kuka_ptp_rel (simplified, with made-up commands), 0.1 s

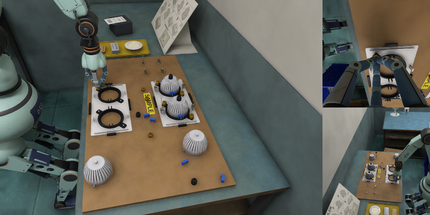R joints 3 8 135 1 28 31, 306 -18 51, -1 0 -100, 82 -57 -1, 0, tips 0 -7 147, 7 4 147, -6 5 147. Torso joints 206. Base. Camera 378 -807 637, 19 70 -69, 98 -22 4

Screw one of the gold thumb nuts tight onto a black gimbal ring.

PTP_REL {A1 0.07, A2 0.17, A3 -0.16, A4 0.31, A5 0.18, A6 -13.18}
